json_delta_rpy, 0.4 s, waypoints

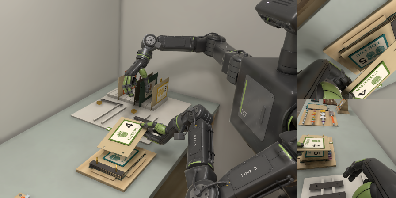R 372 -426 1004, -19 38 -90, 93 37 -4, 59, tips 15 9 124, 24 84 125, 6 84 125, -10 40 66, -22 39 59. L 386 -204 963, 79 -61 1, 6 10 99, 1, tips 15 -37 124, 24 -54 125, 6 -52 126, -10 -42 57, -22 -41 51. Base. Camera 567 738 1528, -18 -89 -42, -98 17 7

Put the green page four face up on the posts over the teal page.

{"right": {"position": {"x": 5.8, "y": 11.8, "z": -36.9}, "rotation": {"roll": -16.3, "pitch": -9.4, "yaw": 24.1}, "thumb": {"thumb_x": 0.1, "thumb_y": 0.3, "thumb_z": -0.2}, "index": {"index_x": -0.1, "index_y": 0.0, "index_z": -0.1}, "middle": {"middle_x": -0.1, "middle_y": 0.5, "middle_z": 0.0}, "ring": {"ring_x": 0.0, "ring_y": 0.0, "ring_z": -0.4}, "little": {"little_x": 0.1, "little_y": 0.0, "little_z": 0.2}}, "left": {"position": {"x": 9.7, "y": 13.4, "z": -17.7}, "rotation": {"roll": -0.1, "pitch": 1.0, "yaw": 0.4}, "grip": 0.00, "thumb": {"thumb_x": -1.0, "thumb_y": -7.0, "thumb_z": -2.0}, "index": {"index_x": -0.7, "index_y": 3.3, "index_z": -1.1}, "middle": {"middle_x": 0.0, "middle_y": 3.2, "middle_z": -1.7}, "ring": {"ring_x": -0.1, "ring_y": 0.6, "ring_z": 0.3}, "little": {"little_x": 1.0, "little_y": 0.0, "little_z": 1.0}}}
